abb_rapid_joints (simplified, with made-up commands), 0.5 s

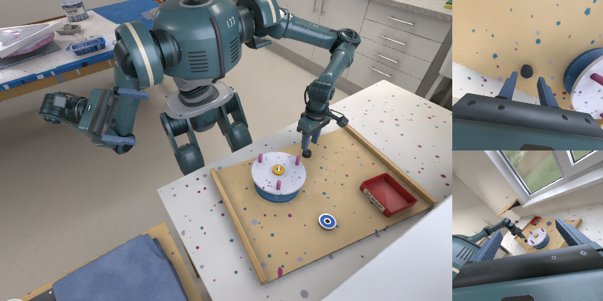R joints -9 22 66 139 -62 90 -4, 277 -305 352, 66 75 -7, 67 -62 -41, 110. L joints 63 52 -79 117 -110 87 70, 390 196 74, 2 -1 -100, 11 -99 2, 42. Torso joints 394. Base. Camera 809 -357 722, -62 33 -72, 52 85 -6
T_ROB_R: MoveAbsJ [-8.5,22.0,66.3,139.4,-61.8,90.1,-4.3], v10, fine, tool0;
T_ROB_R: g_MoveTo 110.0;
T_ROB_L: MoveAbsJ [63.2,51.6,-79.3,117.0,-110.3,86.7,70.5], v10, fine, tool0;
T_ROB_L: g_MoveTo 41.7;
Set_torso [394.4];
Set_base [0.0,0.0,0.0];

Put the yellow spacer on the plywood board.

T_ROB_L: MoveAbsJ [70.2,48.8,-75.0,122.0,-106.1,91.0,61.4], v200, fine, tool0;
T_ROB_L: g_MoveTo 51.7;
Set_base [-0.2,0.0,0.0];
